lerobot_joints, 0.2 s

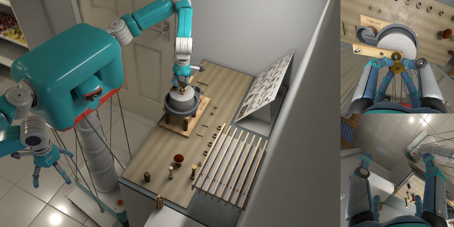R joints 65 91 -38 124 -67 104 144, 327 -360 372, 0 0 -100, 0 100 0, 126, tips 0 -73 123, 72 0 123, 0 72 123, -72 0 123. L joints 100 83 -92 122 -73 80 35, 375 310 299, -1 0 -100, 94 -35 0, 24, tips 0 20 123, 19 0 122, 0 -17 122, -18 0 122. Torso joints 591. Base. Camera 952 -543 1279, -39 52 -76, 79 61 1
{"right_j1.pos": 65.5, "right_j2.pos": 91.3, "right_j3.pos": -37.6, "right_j4.pos": 124.0, "right_j5.pos": -67.2, "right_j6.pos": 103.8, "right_j7.pos": 143.6, "right_grip.pos": 100, "right_thumb_x.pos": 0.0, "right_thumb_y.pos": -72.6, "right_thumb_z.pos": 123.2, "right_index_x.pos": 72.4, "right_index_y.pos": 0.0, "right_index_z.pos": 123.3, "right_middle_x.pos": 0.0, "right_middle_y.pos": 72.4, "right_middle_z.pos": 123.3, "right_ring_x.pos": -72.4, "right_ring_y.pos": 0.0, "right_ring_z.pos": 123.3, "left_j1.pos": 99.9, "left_j2.pos": 83.1, "left_j3.pos": -91.9, "left_j4.pos": 122.0, "left_j5.pos": -73.0, "left_j6.pos": 79.8, "left_j7.pos": 35.2, "left_grip.pos": 19, "left_thumb_x.pos": 0.0, "left_thumb_y.pos": 20.4, "left_thumb_z.pos": 122.9, "left_index_x.pos": 18.5, "left_index_y.pos": 0.0, "left_index_z.pos": 122.0, "left_middle_x.pos": 0.0, "left_middle_y.pos": -17.1, "left_middle_z.pos": 121.8, "left_ring_x.pos": -18.3, "left_ring_y.pos": 0.0, "left_ring_z.pos": 122.2, "t1.pos": 590.9, "forward.pos": 0.0, "left.pos": 0.0, "turn_left.pos": 0.0}

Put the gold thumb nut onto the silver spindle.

{"right_j1.pos": 65.4, "right_j2.pos": 91.4, "right_j3.pos": -37.5, "right_j4.pos": 124.1, "right_j5.pos": -67.2, "right_j6.pos": 103.8, "right_j7.pos": 143.5, "right_grip.pos": 100, "right_thumb_x.pos": 0.0, "right_thumb_y.pos": -72.5, "right_thumb_z.pos": 123.2, "right_index_x.pos": 72.3, "right_index_y.pos": 0.0, "right_index_z.pos": 123.3, "right_middle_x.pos": 0.0, "right_middle_y.pos": 72.3, "right_middle_z.pos": 123.3, "right_ring_x.pos": -72.3, "right_ring_y.pos": 0.0, "right_ring_z.pos": 123.3, "left_j1.pos": 98.9, "left_j2.pos": 83.8, "left_j3.pos": -92.3, "left_j4.pos": 122.2, "left_j5.pos": -74.0, "left_j6.pos": 79.0, "left_j7.pos": 35.1, "left_grip.pos": 7, "left_thumb_x.pos": 0.0, "left_thumb_y.pos": 3.5, "left_thumb_z.pos": 114.3, "left_index_x.pos": -2.5, "left_index_y.pos": 3.0, "left_index_z.pos": 111.0, "left_middle_x.pos": 0.0, "left_middle_y.pos": 2.0, "left_middle_z.pos": 111.7, "left_ring_x.pos": 2.6, "left_ring_y.pos": 3.0, "left_ring_z.pos": 110.2, "t1.pos": 590.9, "forward.pos": 0.0, "left.pos": 0.0, "turn_left.pos": 0.0}
